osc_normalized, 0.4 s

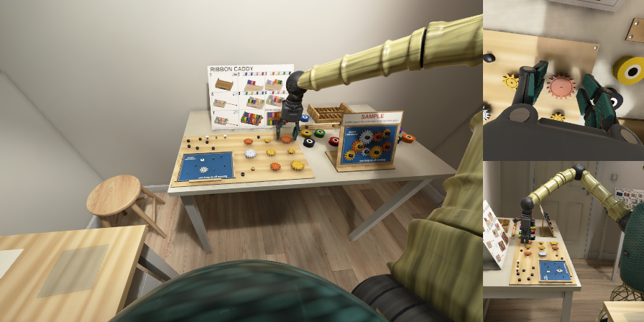R 731 -345 836, -1 0 -100, -28 -96 0, 64. Camera 131 -16 1300, 70 -13 -70, -19 -98 0

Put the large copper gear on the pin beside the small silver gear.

[-0.004, -0.002, -0.016, 0.000, 0.000, 0.000, 0.18]
